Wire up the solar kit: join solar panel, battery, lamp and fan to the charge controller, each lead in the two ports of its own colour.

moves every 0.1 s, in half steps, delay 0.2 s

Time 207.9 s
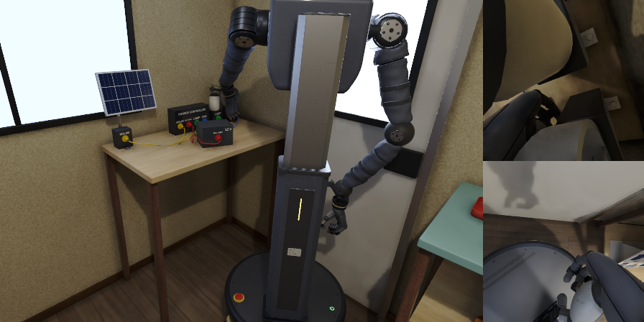C523 R600700529438577489576563513010t517529606i517565608m507543574r490541566l478539559e641578506 L501619692548561562517424562000t512463605i519443608m507456563r490457556l478459551e495538605

L492500500504500503500t510476481i506524480
L497500495509506508500
L502502490514514513500
L505504485515518515500
L507504483515516515500
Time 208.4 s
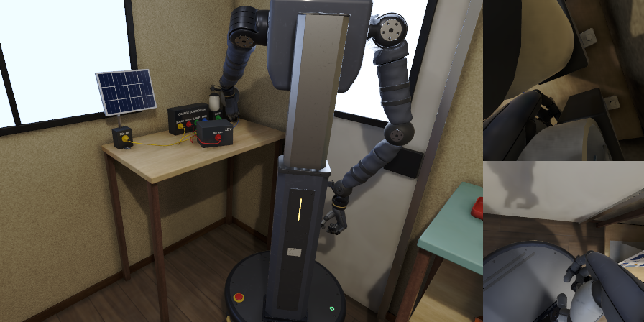C523 R600700529438578489576563513010t517529606i517565608m507543574r490541566l478539559e641578506 L501619691548561563520422560000t513463605i519444608m507456563r490457556l478459551e496545601

L504502489507506507500
L498498500496496497500
L494496509492490490500t505479485i505521484m500499499r500499499l500499500
L492498509490490490500t504482489i504518488m500499498r500499498l500499499
L490496510490490490500t503487492i503514491
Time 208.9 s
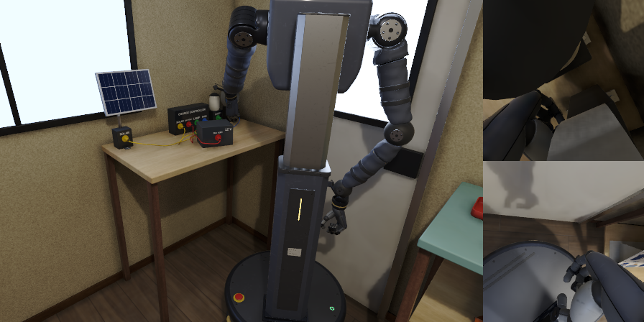C523 R600700529438578489576563513010t517529606i517565608m507543574r490541566l478539559e641578506 L502619689548560564531420552000t517463605i519443608m507456563r490457556l478459551e496554594

L488496512492490490500t504484490i504517489r500499500
L485496513493490493500t504481488i505519486m500500501r500500501
L483496515495494495500t504479487i505522484l501500501
L479494516t505477484i506524481e488426541
L479492514t505476484i506525480e489428535
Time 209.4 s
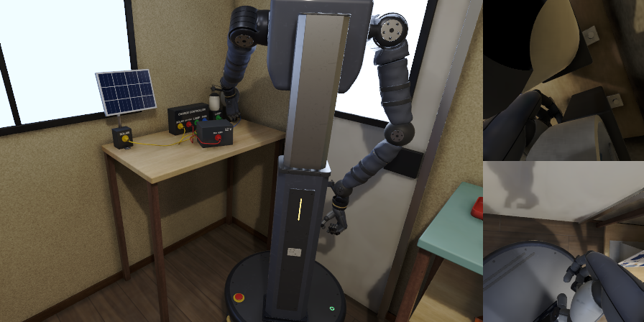C523 R600700529438577489576563513010t517529606i517565608m507543574r490541566l478539559e641578506 L502618690549561563519422560000t517464605i518443608m507455561r490456555l478458550e496545601

L486494508t505476483
Lt505476482
hold
hold
hold
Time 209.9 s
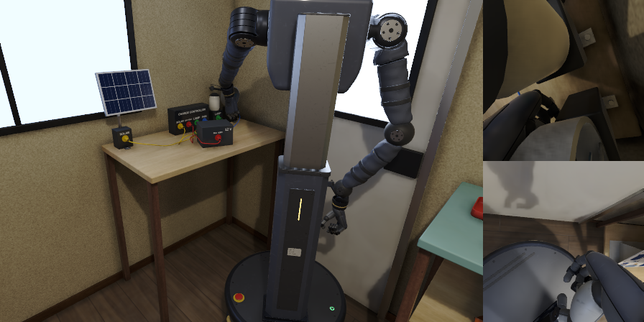C523 R600700529438577489576563513010t517529606i517565608m507543574r490541566l478539559e641578506 L501618692549561563517423562000t515463605i519443608m506455562r490457556l478458551e495532608

hold
hold
hold
hold
L491500502e500546478
L497500493e503592452
